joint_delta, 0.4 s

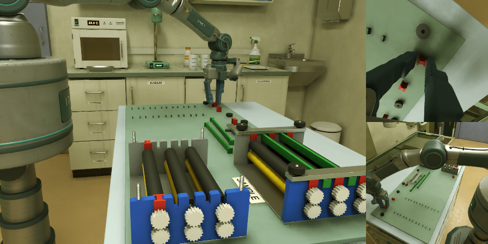R joints -19 80 41 0 59 99, 743 242 33, 0 0 -100, 99 17 0, 23. Torso joints 283. Base. Camera 296 -905 296, 24 93 -28, 97 -25 1

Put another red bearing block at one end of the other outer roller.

R500499509500490500500 B500500500
